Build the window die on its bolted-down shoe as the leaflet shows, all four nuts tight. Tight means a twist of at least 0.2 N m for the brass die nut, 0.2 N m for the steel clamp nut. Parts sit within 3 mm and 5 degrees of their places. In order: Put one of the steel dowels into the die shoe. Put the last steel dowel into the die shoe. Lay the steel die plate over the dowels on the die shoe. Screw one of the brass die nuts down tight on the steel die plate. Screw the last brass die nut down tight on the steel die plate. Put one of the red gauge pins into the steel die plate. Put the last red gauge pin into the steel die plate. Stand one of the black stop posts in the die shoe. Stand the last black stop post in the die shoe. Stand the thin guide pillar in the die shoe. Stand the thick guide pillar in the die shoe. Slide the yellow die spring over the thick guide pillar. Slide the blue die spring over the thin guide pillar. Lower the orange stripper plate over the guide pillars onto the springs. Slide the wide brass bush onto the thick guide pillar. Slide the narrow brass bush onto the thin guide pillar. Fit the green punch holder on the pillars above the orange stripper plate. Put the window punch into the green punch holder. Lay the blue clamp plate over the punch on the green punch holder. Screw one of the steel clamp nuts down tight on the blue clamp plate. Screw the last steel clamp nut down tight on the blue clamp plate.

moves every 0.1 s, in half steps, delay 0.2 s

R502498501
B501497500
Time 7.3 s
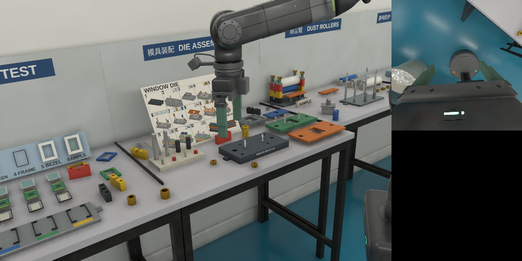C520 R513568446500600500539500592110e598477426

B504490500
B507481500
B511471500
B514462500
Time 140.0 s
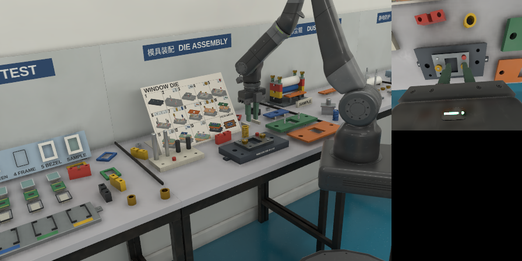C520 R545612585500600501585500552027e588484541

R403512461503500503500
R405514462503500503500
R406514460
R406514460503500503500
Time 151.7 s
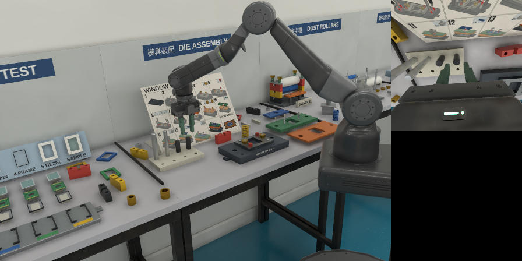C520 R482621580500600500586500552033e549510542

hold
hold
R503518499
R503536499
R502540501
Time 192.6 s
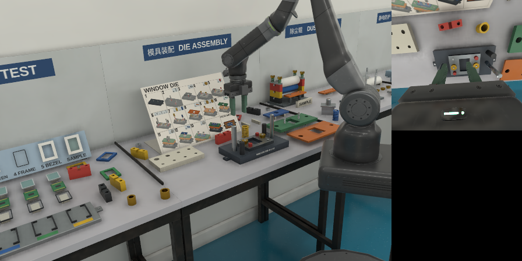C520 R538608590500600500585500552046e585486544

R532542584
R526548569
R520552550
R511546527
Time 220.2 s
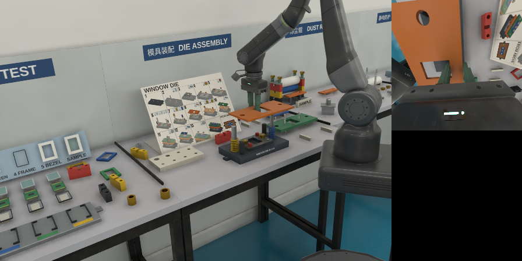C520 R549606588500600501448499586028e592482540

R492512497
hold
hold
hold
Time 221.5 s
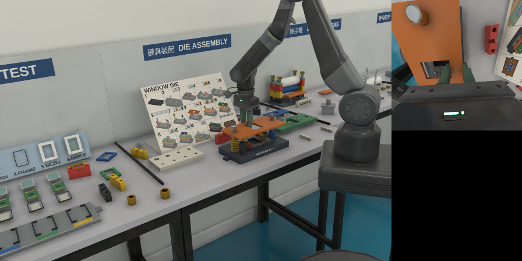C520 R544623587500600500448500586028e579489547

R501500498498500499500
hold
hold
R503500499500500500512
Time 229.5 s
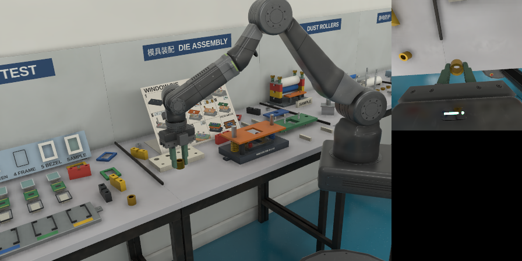C520 R480620514500600499585501552030e553504508

R577466576
R577468576
R577468576
R577466576
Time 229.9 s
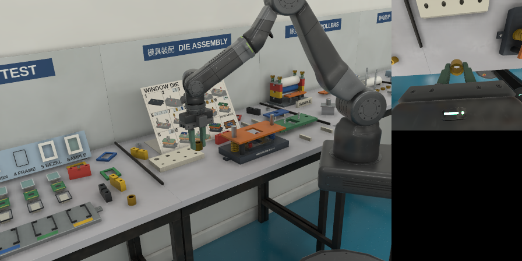C520 R496612531500600499585501552030e565493517

R576468574
R572472572
R569476569
R568480567
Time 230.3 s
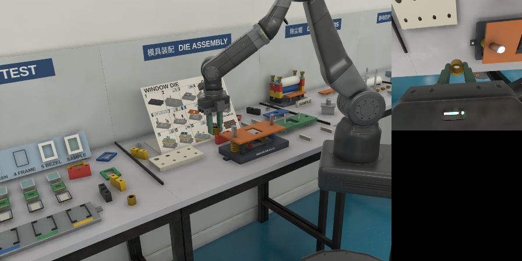C520 R512606547499600499585501552030e578486524

R563488561
R555498554
R538510537
R520518520
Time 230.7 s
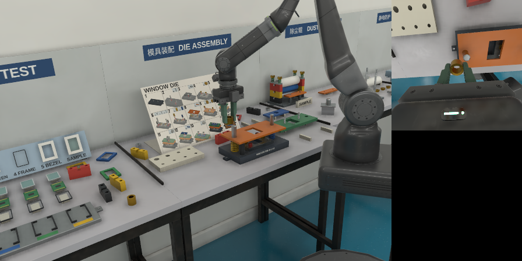C520 R526603561500600499585501552030e586482529

R508514507
hold
hold
hold
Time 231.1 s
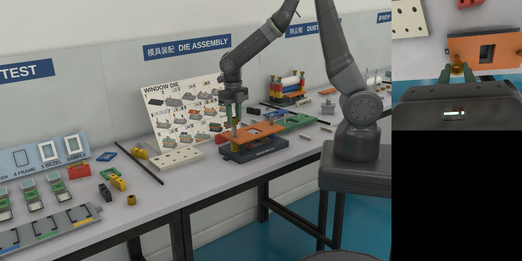C520 R528606564500600500585500552030e586483530

hold
hold
R501498498
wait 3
R503512499
R503526499
R500540500
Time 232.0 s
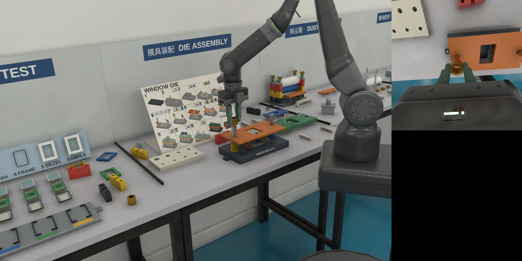C520 R528607563500600500585500552030e585483530

R500548500
R503548499
R503538499
R503520499
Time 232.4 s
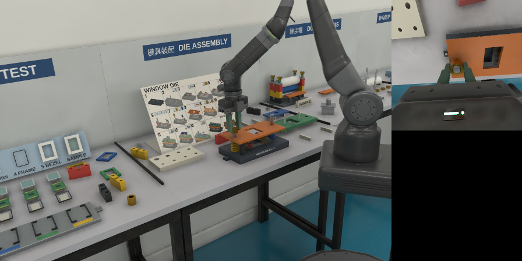C520 R528617563500600500585500552030e578487532

hold
hold
R503500499500502500515
hold
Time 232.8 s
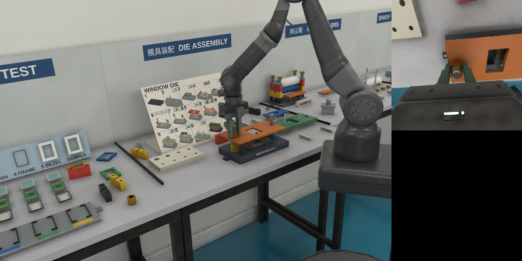C520 R528620563500600500585500552029e576488533

hold
hold
hold
hold
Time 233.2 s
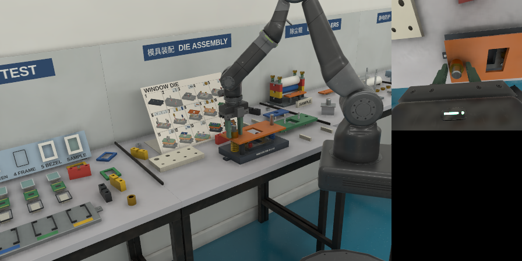C520 R528620563500600500586500552044e576488533

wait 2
R500452500
R497408497
R485398482
R463418468
R438458453
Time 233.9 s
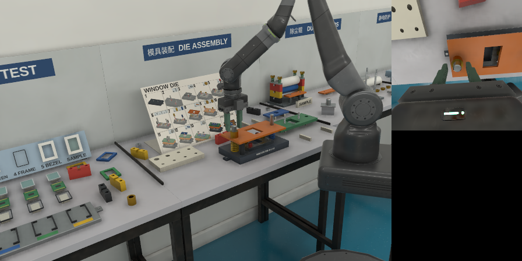C520 R527608563500600500586500551044e586483529

R424496439
R417518434
R417524434
R419526435
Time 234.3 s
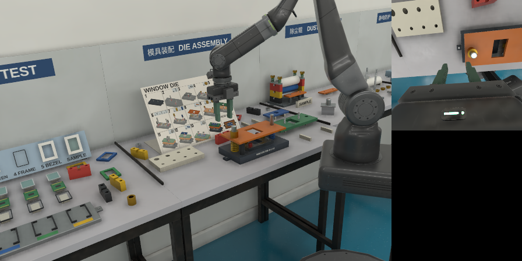C520 R513601551500600500586500552044e579485524

R422526434
R420524433
R419524435499500502503
R421524436
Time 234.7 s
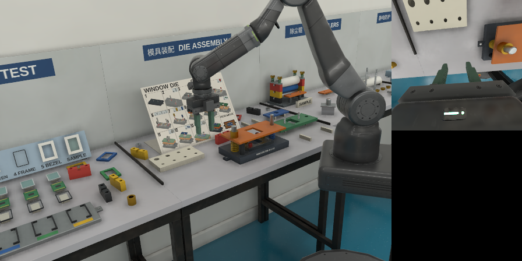C520 R495607537501600500586499551044e565493518

R421524436
R421524436
R421526436
R421526436
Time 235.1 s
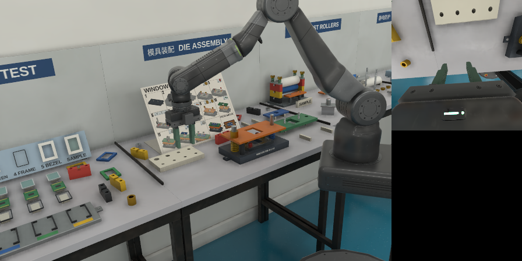C520 R477612522500600500586500551047e552504511

R420524438
R420524438
R420524438
R423526436
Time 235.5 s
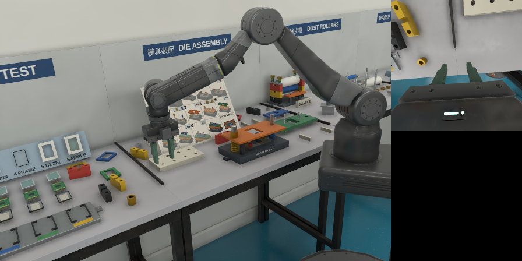C520 R458618508500600500586499551047e540520504

R428528440
R437536450
R450542461
R470538477
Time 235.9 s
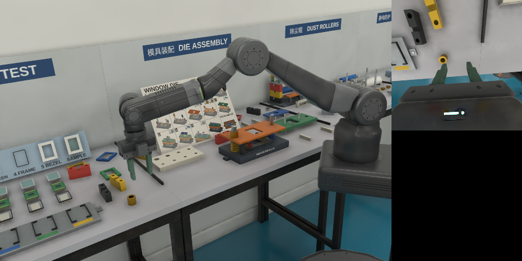C520 R442625494501600500586499552047e529541496

R488528492
R500512500
R502504501
R502498501
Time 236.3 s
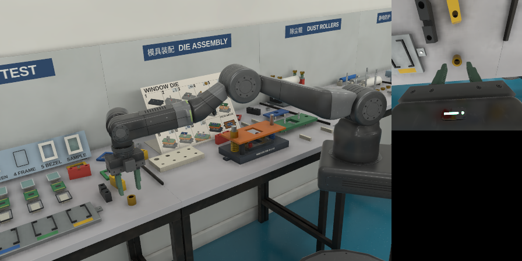C520 R436633490500600500586500551047e526552494

hold
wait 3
R503496503
hold
hold
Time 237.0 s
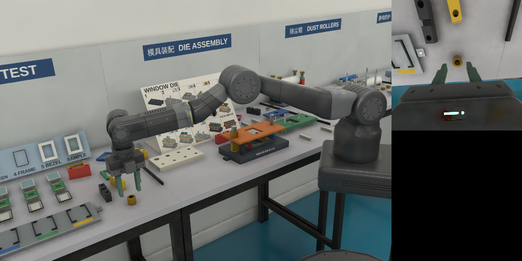C520 R436633490500600500586500552047e526552494

R504498501
hold
R504500501
R504518501
R504536501
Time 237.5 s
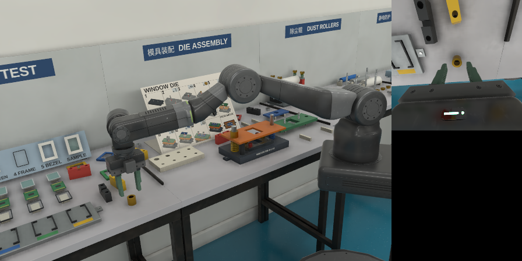C520 R436633490500600500586500552047e526551495

R503540503
R501530503
R502516501
hold
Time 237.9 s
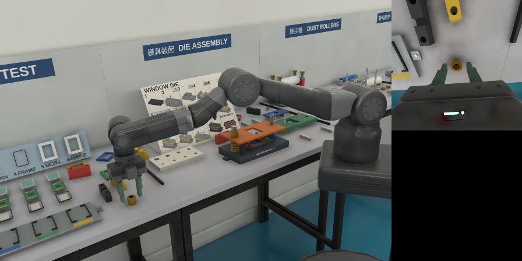C520 R436640490500600500586500552047e525555494

hold
R504496501500498500460
R504496501500498500460
R502498501500500500460
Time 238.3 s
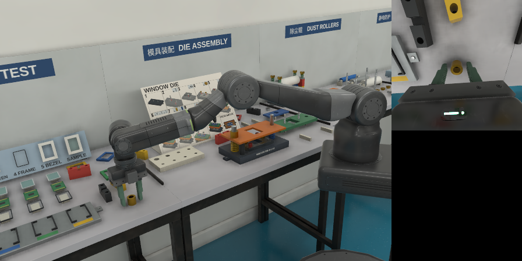C520 R436642490500600500585500552047e525556494

R502498501
hold
hold
R504496501500500500467
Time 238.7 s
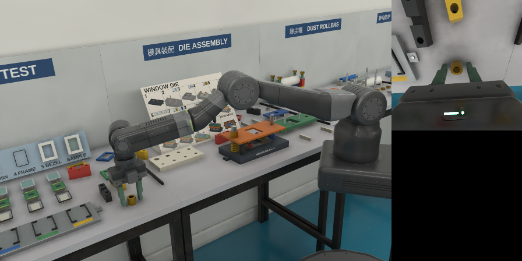C520 R436642490500600500585500552033e525556494

hold
R502498501
R502498501
hold
